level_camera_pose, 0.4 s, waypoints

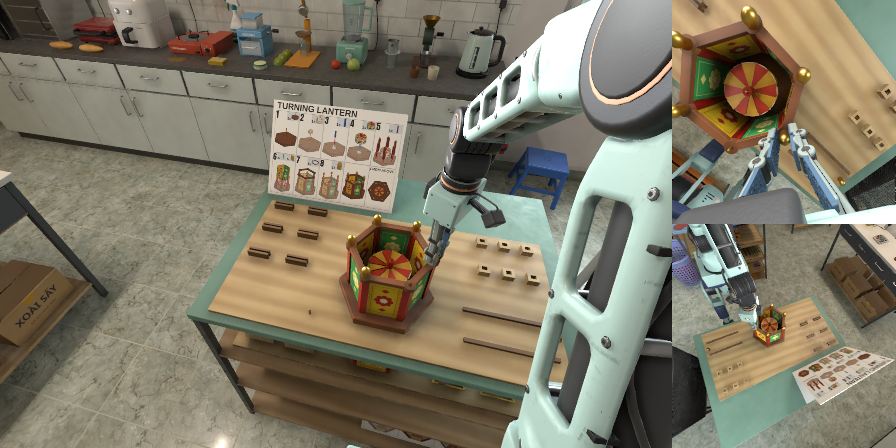R 207 527 441, -1 100 0, 69 0 72, 17. Base. Camera 720, 0 71 71, 100 0 0
R552632360499600500569500572017 B500500500

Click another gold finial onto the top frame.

R552632360499600500569501572009
